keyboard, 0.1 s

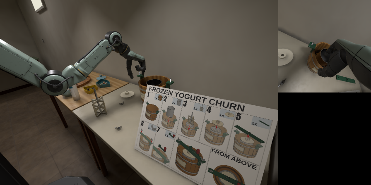R -42 279 784, 1 100 0, 83 -1 56, 40, tips 20 17 149, 19 101 150, 7 53 89, -14 48 80. Base. Camera 505, -5 46 89, 99 10 0

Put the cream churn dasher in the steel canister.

> a22 r4 s7 q1 x5 thumb 0 1 0 index 0 -3 0
